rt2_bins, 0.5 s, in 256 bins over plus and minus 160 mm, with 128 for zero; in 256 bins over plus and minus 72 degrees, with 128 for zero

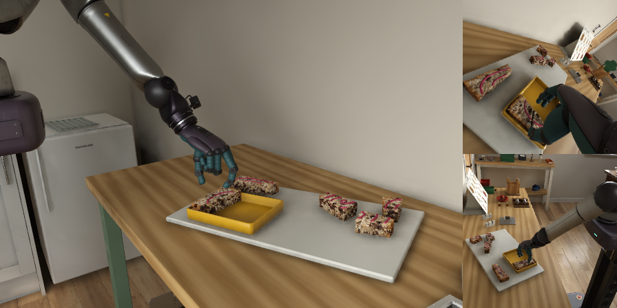R 492 -5 85, -1 0 -100, 53 -85 0, 52, tips 15 13 125, 23 80 125, 7 80 125, -10 40 66, -22 39 59. Camera 72 -752 386, 51 82 -27, 84 -55 -6

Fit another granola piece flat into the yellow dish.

0 171 141 128 128 128 180 118 128 128 128 128 128 128 128 128 128 128 128 128 128 128 128
